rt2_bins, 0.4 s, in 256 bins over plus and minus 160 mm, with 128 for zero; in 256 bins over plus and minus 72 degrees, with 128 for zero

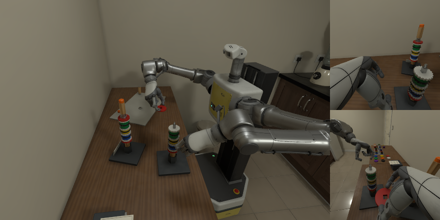R 524 95 262, -43 25 -87, 54 84 -3, 31, tips 14 18 124, 17 81 124, 7 48 68, -11 47 61. L 479 373 230, 8 -49 -87, -99 -16 0, 32, tips 14 -17 123, 16 -84 124, 7 -47 80, -11 -43 71. Base. Camera 691 834 710, -21 -83 -52, -97 23 2

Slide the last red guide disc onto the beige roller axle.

0 133 199 149 128 128 134 216 128 128 128 128 128 128 128 128 128 128 128 128 128 128 128 128 128 128 178 128 128 128 128 128 128 128 128 128 128 128 128 128 128 128
